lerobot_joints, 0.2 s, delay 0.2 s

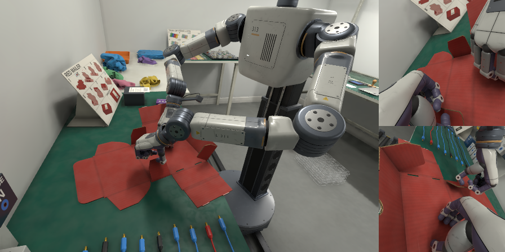R joints 55 37 -86 105 43 -47 27, 485 -38 18, 0 0 -100, 64 77 0, 40, tips 15 19 125, 21 75 125, 4 74 125, -12 75 122, -28 77 109. L joints 57 30 -74 79 69 -43 -9, 613 55 38, 4 -6 -100, -60 80 -7, 6, tips 16 -17 107, 20 -31 83, 6 -44 75, -10 -40 67, -21 -39 60. Torso joints 730. Base. Camera 773 556 496, -45 -73 -52, -87 49 6
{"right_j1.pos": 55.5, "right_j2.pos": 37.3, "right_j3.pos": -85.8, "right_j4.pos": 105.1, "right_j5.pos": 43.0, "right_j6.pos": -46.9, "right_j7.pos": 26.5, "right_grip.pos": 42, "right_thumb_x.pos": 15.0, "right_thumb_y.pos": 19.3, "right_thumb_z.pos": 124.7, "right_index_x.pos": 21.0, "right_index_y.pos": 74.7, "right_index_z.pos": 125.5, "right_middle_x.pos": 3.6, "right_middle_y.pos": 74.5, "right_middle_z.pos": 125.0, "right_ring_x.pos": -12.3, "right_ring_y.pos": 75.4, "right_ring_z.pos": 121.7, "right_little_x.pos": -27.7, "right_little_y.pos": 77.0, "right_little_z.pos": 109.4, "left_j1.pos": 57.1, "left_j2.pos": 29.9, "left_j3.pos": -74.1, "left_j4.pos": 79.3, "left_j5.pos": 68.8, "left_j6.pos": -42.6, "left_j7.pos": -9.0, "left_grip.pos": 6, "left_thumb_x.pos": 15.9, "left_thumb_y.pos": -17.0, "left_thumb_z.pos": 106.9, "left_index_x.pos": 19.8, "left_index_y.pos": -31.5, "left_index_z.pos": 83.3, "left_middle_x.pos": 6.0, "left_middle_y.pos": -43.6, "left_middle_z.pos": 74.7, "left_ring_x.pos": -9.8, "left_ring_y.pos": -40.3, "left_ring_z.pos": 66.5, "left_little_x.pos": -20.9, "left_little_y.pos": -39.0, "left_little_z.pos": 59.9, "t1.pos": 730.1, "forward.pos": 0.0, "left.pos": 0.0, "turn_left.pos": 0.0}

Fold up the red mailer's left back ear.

{"right_j1.pos": 54.0, "right_j2.pos": 36.9, "right_j3.pos": -86.2, "right_j4.pos": 103.6, "right_j5.pos": 41.6, "right_j6.pos": -45.3, "right_j7.pos": 26.9, "right_grip.pos": 26, "right_thumb_x.pos": 21.0, "right_thumb_y.pos": 27.2, "right_thumb_z.pos": 123.3, "right_index_x.pos": 20.8, "right_index_y.pos": 74.4, "right_index_z.pos": 125.6, "right_middle_x.pos": 3.5, "right_middle_y.pos": 74.5, "right_middle_z.pos": 125.0, "right_ring_x.pos": -12.3, "right_ring_y.pos": 75.2, "right_ring_z.pos": 121.7, "right_little_x.pos": -27.7, "right_little_y.pos": 76.9, "right_little_z.pos": 109.4, "left_j1.pos": 56.0, "left_j2.pos": 25.7, "left_j3.pos": -76.5, "left_j4.pos": 73.7, "left_j5.pos": 68.0, "left_j6.pos": -38.8, "left_j7.pos": -9.6, "left_grip.pos": 6, "left_thumb_x.pos": 16.0, "left_thumb_y.pos": -17.0, "left_thumb_z.pos": 106.9, "left_index_x.pos": 19.5, "left_index_y.pos": -31.6, "left_index_z.pos": 83.6, "left_middle_x.pos": 6.0, "left_middle_y.pos": -43.6, "left_middle_z.pos": 74.8, "left_ring_x.pos": -9.9, "left_ring_y.pos": -40.3, "left_ring_z.pos": 66.4, "left_little_x.pos": -20.6, "left_little_y.pos": -39.0, "left_little_z.pos": 60.1, "t1.pos": 728.7, "forward.pos": 0.1, "left.pos": 0.1, "turn_left.pos": 0.0}
